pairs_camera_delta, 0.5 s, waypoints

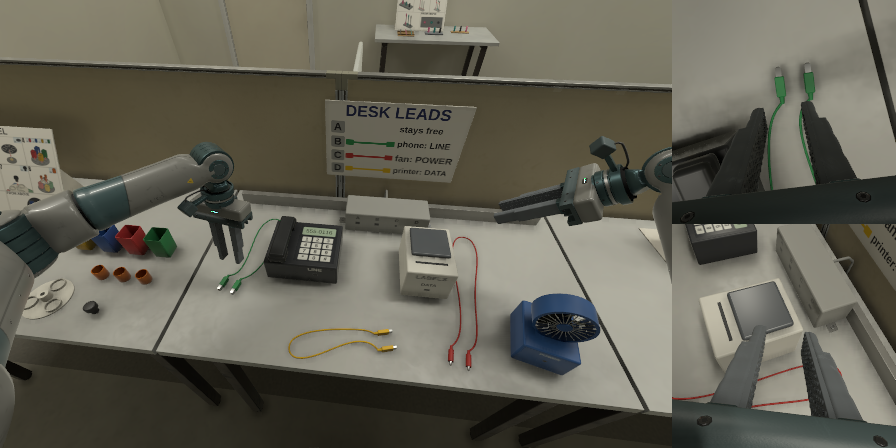R 372 -28 660, -59 20 78, 56 -59 58, 36. L -270 81 769, -5 80 59, -96 -21 20, 35. Base. Camera 719, 0 -69 -72

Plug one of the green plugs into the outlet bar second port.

R: position x=-1 y=+0 z=+1 | L: position x=-1 y=+22 z=+10 rotation rx=+0.1 ry=+0.0 rz=+0.0 grip=-7 | base forward=+0 left=+0 turn_left=+0.0
